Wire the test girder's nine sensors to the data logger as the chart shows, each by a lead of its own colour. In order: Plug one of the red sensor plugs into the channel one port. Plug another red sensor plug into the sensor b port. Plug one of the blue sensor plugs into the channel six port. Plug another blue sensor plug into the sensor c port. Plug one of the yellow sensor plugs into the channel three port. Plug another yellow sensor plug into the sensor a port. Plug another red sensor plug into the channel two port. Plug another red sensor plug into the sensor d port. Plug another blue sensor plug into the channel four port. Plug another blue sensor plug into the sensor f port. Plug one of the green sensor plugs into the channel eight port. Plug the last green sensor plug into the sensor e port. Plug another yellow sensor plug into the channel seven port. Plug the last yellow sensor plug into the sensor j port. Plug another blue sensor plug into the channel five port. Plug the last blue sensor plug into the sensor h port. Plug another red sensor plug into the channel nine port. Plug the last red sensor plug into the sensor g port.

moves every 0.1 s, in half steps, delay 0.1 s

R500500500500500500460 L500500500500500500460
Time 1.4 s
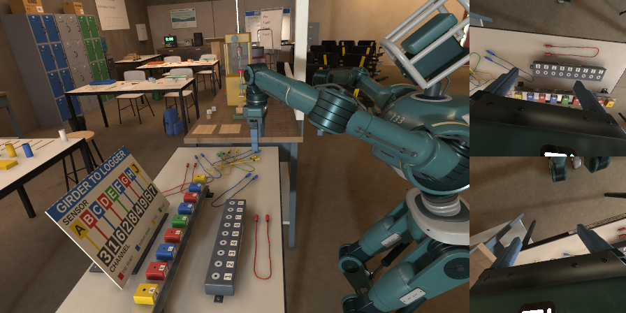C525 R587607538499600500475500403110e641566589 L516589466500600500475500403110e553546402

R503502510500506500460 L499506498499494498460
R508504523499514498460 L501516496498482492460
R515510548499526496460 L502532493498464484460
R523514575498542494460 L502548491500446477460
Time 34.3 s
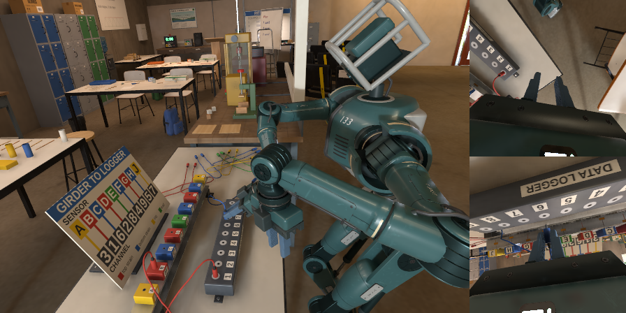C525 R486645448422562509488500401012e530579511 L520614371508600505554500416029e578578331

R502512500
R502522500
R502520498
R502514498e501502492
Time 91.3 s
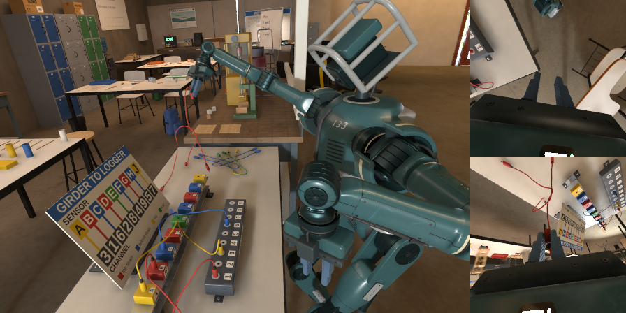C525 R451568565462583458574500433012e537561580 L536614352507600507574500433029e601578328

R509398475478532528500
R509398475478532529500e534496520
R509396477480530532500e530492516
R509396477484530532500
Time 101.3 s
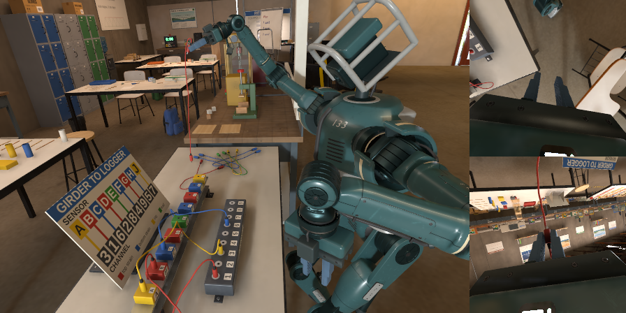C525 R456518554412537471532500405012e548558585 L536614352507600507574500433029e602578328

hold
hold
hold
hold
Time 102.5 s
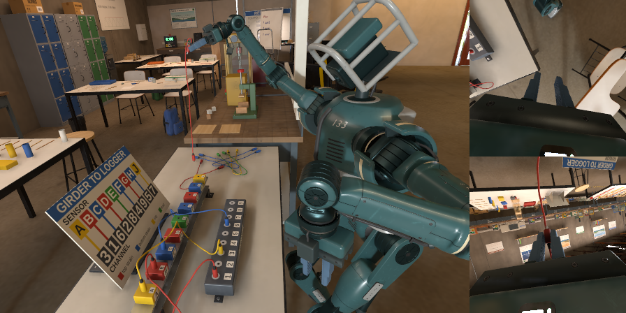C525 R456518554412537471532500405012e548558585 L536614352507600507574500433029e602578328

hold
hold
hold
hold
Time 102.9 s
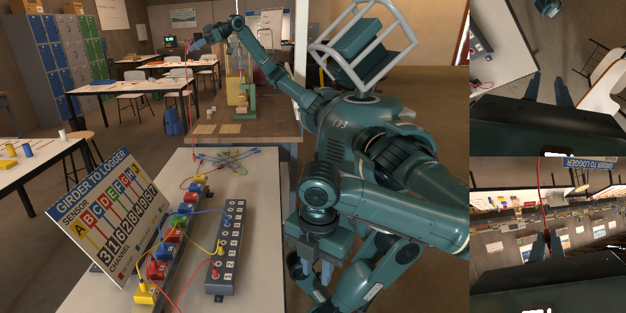C525 R456518554412537471532500405012e548558585 L536614352507600507574500433029e602578328

hold
hold
hold
hold
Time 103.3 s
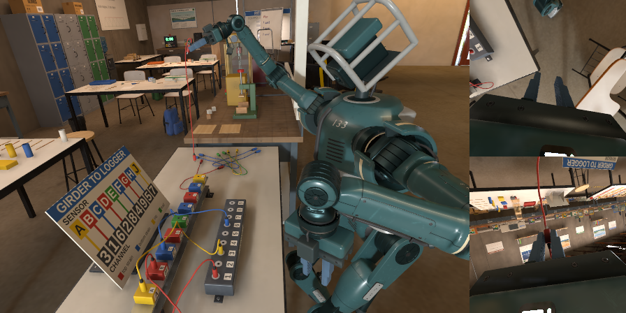C525 R456518554412537471532500405012e548558585 L536614352507600507574500433029e602578328

hold
hold
hold
hold
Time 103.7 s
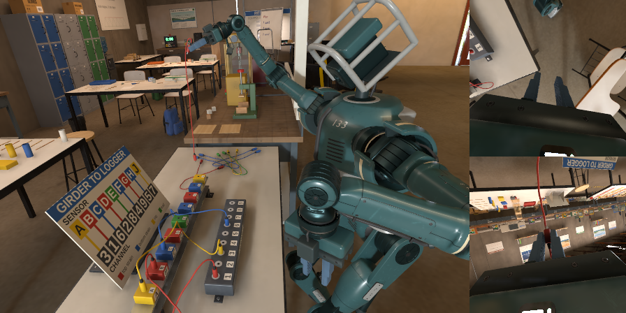C525 R456518554412537471532500405012e548558585 L536614352507600507574500433029e602578328

hold
hold
hold
hold
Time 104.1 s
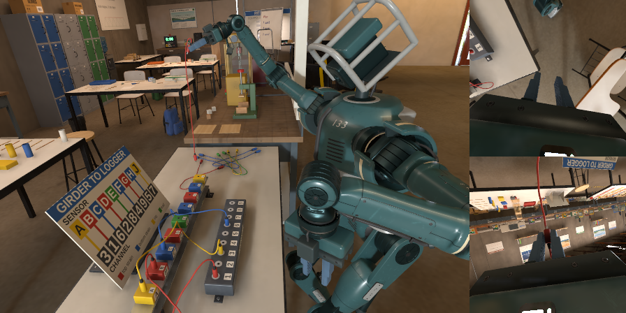C525 R456518554412537471532500405012e548558585 L536614352507600507574500433029e602578328

hold
hold
hold
R515508496500504500500
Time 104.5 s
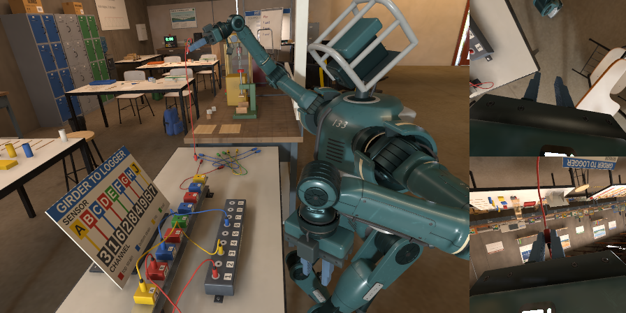C525 R456518554412537471532500405012e548558585 L536614352507600507574500433029e602578328

R532520488500510498500
R557534479501518496500
R578546472501524494500
R589552467501526494500
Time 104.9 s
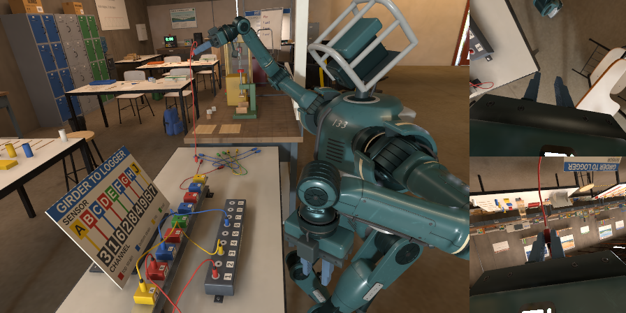C525 R463523551410539478524500403012e552561588 L536614352507600507574500433029e602578328

R591556465501526494500
R591556463501528494500
R592556461501528494500
R584560454499524492500e506488499
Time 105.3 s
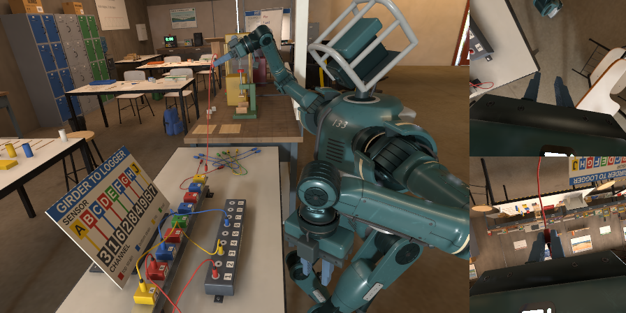C525 R480534545409541494506500400012e558567592 L536614352507600507574500433029e602578328

R575562445499520490500
R557564431499514490500
R537564416499506490500
R514562407499498490500
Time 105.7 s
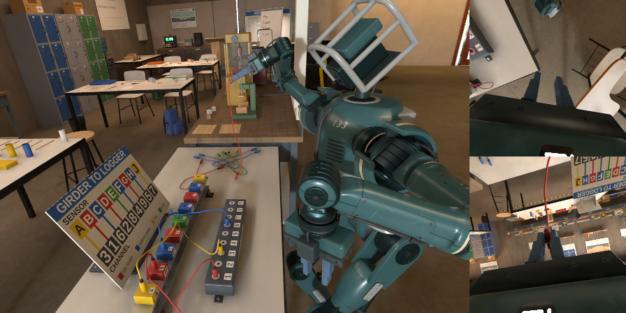C525 R498547534412546510489500401012e557562590 L536614352507600507574500433029e601578328

R498560403499492490500
R488558400497488490500e442452448
R484554399497486492500
R484552401499486492500
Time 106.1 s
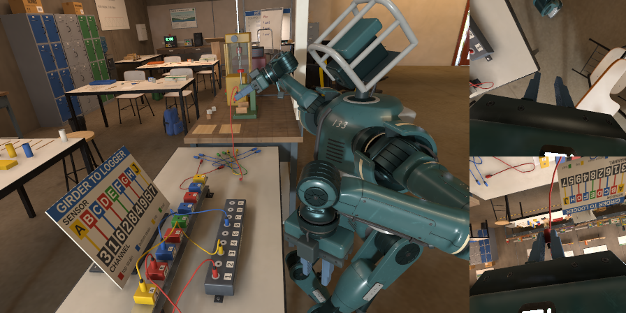C525 R500563510416553507492500400012e544551580 L536614352507600507574500433029e601578328

R482554401499486492500
R482554399499486492500
R484554399499486492500e440486418
R482554401501486492500e446492417
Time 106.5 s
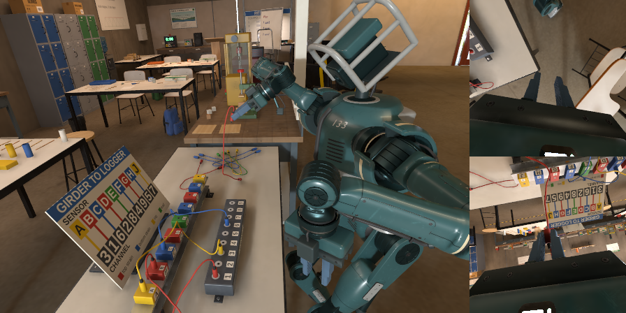C525 R496575489419558499501500400012e529545564 L536614352507600507574500433029e601578328

R482554401501486492500e448502417
R482554401499486492500e452510415
R482552401499486492500e458516416
R482554401501486492500e464522417
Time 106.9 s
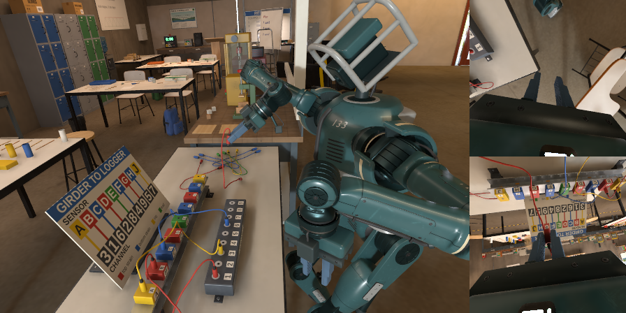C525 R492587467423564492511500401012e517545545 L536614352507600507574500433029e601578328

R482554401501486492500e470526418
R482552401501486492500e474528420
R480552401501486492500e480530421
R480554403501484494500e486534422
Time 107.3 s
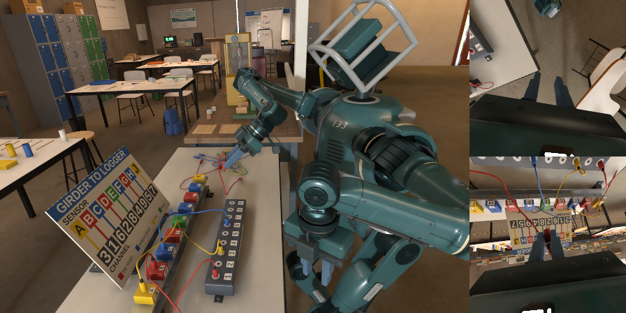C525 R489599445429569485521500402012e510550526 L536614352507600507574500433029e601578328

R480554403501484494500e489538424
R482556403503486492500e494540423
R482558405503488492500e500542421
R483568413501488494500e503548428
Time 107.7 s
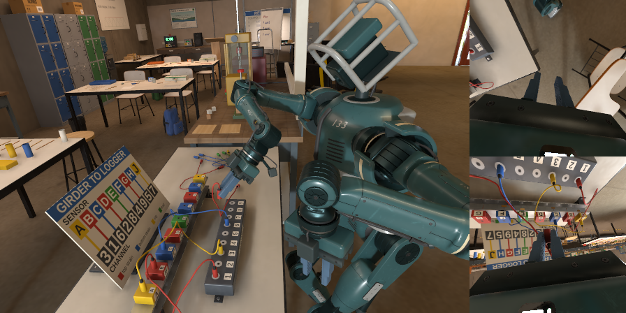C525 R485612423435573479531500405012e507558508 L536614352507600507574500433029e601578328

R483580423501488494500
R487592444501490496500
R490598465500494498500
R494588483e505548474
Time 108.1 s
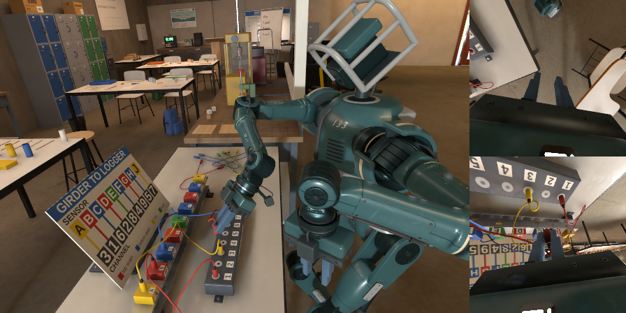C525 R482629406441577475538500407012e508571493 L536614352507600507574500433029e601578328

R495570495
R496542501
R498520502
hold
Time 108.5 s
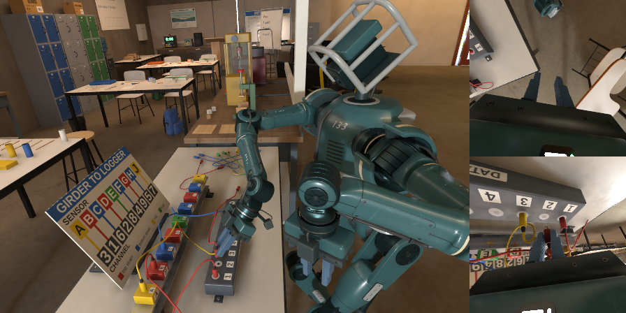C525 R482645404441577475539500408012e509580490 L536614352507600507574500433029e601578328

hold
hold
hold
hold
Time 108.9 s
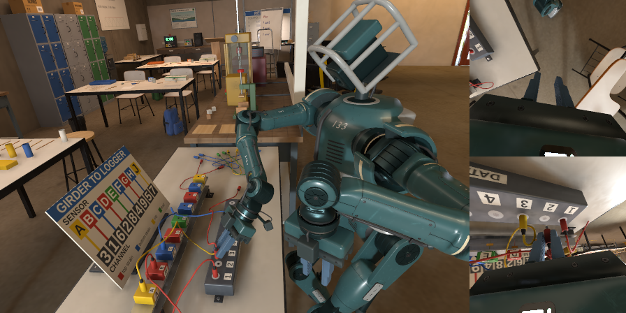C525 R481646404441577475539500408012e509580490 L536614352507600507574500433029e601578328

hold
hold
hold
hold
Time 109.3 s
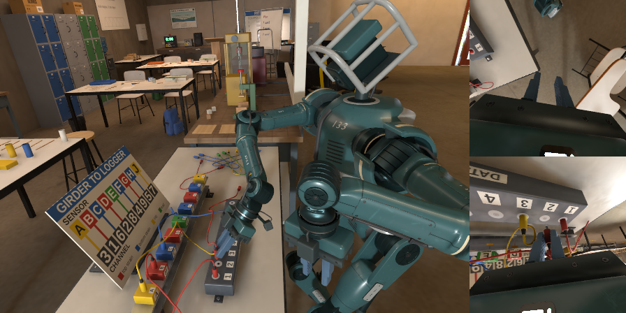C525 R481645404441577475539500408012e509580490 L536614352507600507574500433029e601578328

hold
hold
R500512502
R502522502
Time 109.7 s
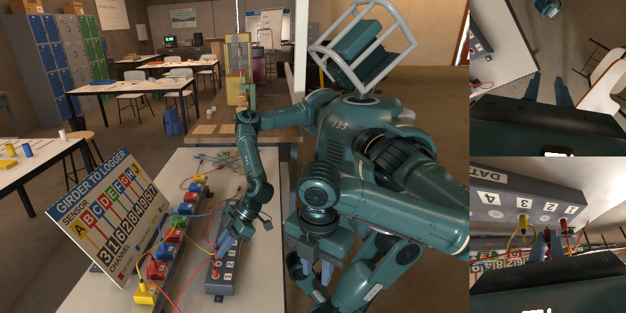C525 R481645404441577475539500408012e509580490 L536614352507600507574500433029e601578328

R502520502
R500512500
R500512500
R502516500
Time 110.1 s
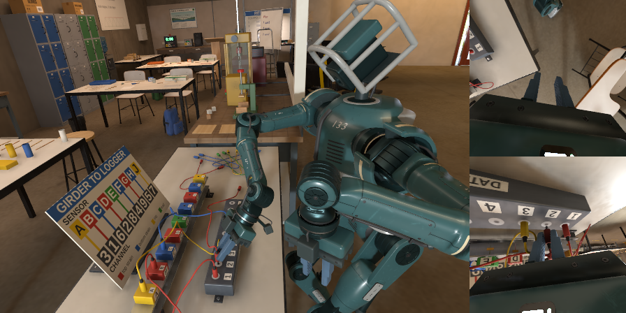C525 R481649404441577475539500408012e509582489 L536614352507600507574500433029e601578328

R502520500
R502526502
R501528504
R501530504
